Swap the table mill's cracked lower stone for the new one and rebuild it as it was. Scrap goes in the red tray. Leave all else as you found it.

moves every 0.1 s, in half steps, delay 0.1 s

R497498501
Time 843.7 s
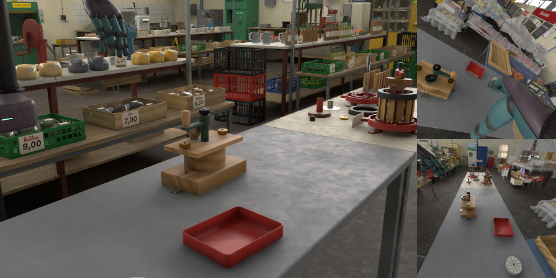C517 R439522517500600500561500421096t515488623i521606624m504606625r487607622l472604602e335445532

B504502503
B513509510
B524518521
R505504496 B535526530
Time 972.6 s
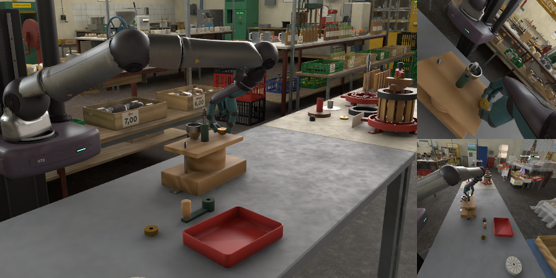C517 R508580544500600501411499546020t515529624i523565625m506564625r490542556l478542551e452521502

hold
R496496500t502523492i498487496m500490496r500501500
R496496500498506499500t500510498i499495499m500496499
R496494500498526499500t500499500i500501500m500501500r500499500
R496496500498552499500t500498500i500503500m500503500r500499500
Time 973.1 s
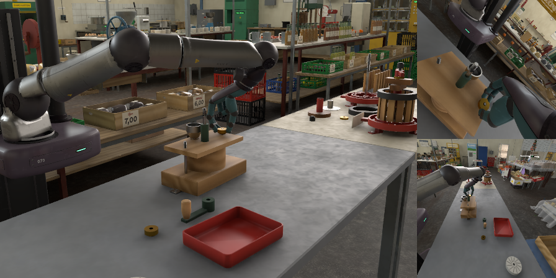C517 R507580544500600500412500547022t515528624i523565625m506564625r490543556l478542551e453521502

R497496498500586500500t501496500i500505500m500505500
R498498499500616500500t501493500i500508500m500508500r500500503l500499503
R497498498500636500500t501493500i500505500r500499503
R497498501500644500500t500496500r500499507l501498506
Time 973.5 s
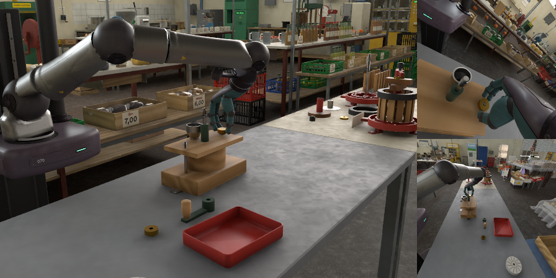C517 R507580544501600500440501580032t515523624i523571625m506569625r490542557l478541552e446515492

R497498501502646501500t500499500m501501500l501499503
R497500501503644499500t500501500l500500503
R497500498501644498500r500500502l500500502
R497502498499642497500r500500502
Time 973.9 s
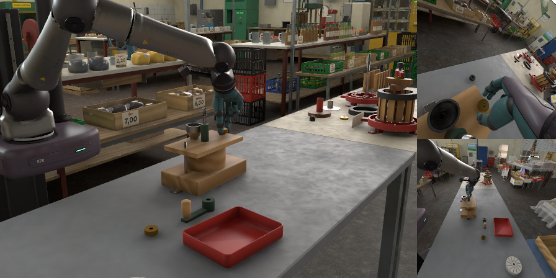C517 R507580544499600499533501595038t515520624i523573625m506573625r490541564l478540557e428499485

R497500498499626497500r500500502
R497498498499606497500l501500501
R499496497501592498500
R499494497499584497500l500499501e470458633
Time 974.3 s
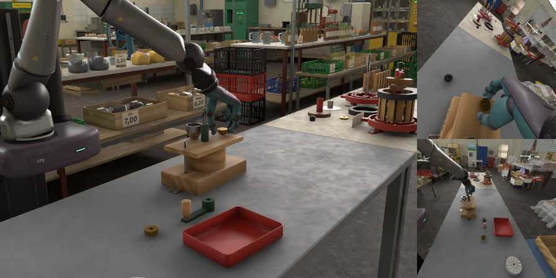C517 R507581544498600499588502548038t515520624i523573625m507573625r490541566l479540559e416480504

R498494499499580497500e475472627
R497494501499578497500e480482620
R499494502499576497500
R498496499498580499500e489502612
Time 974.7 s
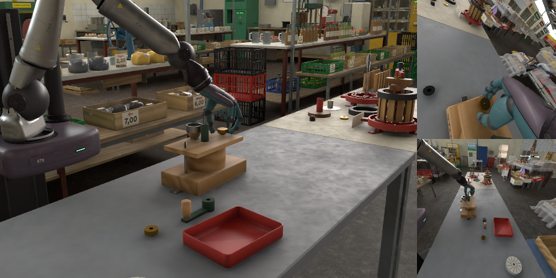C517 R507581544498600501600502501038t515520624i523573625m507573625r490541566l478539560e411474526

R500494500497586498500
R501494498497592498500
R501494498497606498500
R499496497498622499500
